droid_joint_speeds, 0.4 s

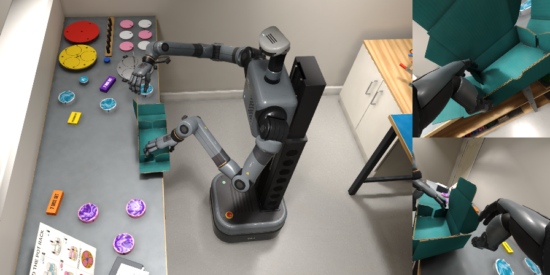R joints 26 54 -8 101 102 -58 -27, 617 -206 1037, 14 51 -85, 59 64 49, 41, tips 17 18 123, 26 75 125, 6 76 124, -15 76 121. L joints 16 17 -36 119 -3 -92 44, 524 80 909, 3 0 -100, -100 -1 -3, 96, tips 22 -13 123, 32 -129 108, 6 -134 107, -20 -130 105. Torso joints 656. Base. Camera 523 1170 2408, -11 -61 -79, -99 11 5

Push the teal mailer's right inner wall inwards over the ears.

[-0.42, -0.41, 0.29, -0.34, 0.46, -0.36, -1.47, 0.57, 0.000, 0.000, 0.000, 0.000, 0.000, 0.000, 0.000, 0.000, 0.000, 0.000, 0.000, 0.000, 0.00, 0.00, 0.00, 0.00, 0.00, 0.00, 0.00, 0.10, 0.000, 0.000, 0.000, 0.000, 0.000, 0.000, 0.000, 0.000, 0.000, 0.000, 0.000, 0.000, 0.000, 0.000, 0.000, 0.000]
